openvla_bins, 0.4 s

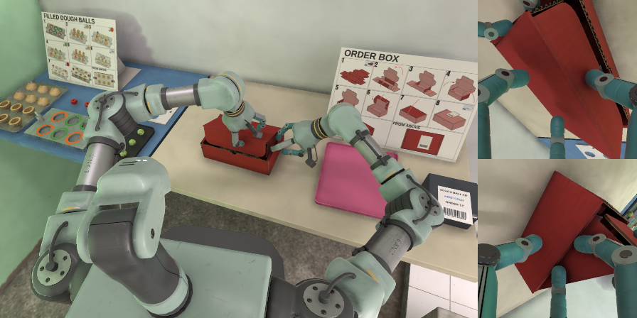R 133 -42 966, -60 27 76, -70 -63 -33, 40, tips 0 -28 146, 24 16 147, -23 15 146. L 22 -89 939, 23 32 92, -33 92 -23, 69, tips 0 43 146, 37 -22 146, -37 -21 146. Base. Camera 1593, -8 -65 -76

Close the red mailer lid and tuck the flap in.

128 128 128 128 128 128 67 128 128 128 129 126 127 127 127 128 126 133 132 133 130 127 123 128 128 128 128 128 128 128 128 128 128 128 128
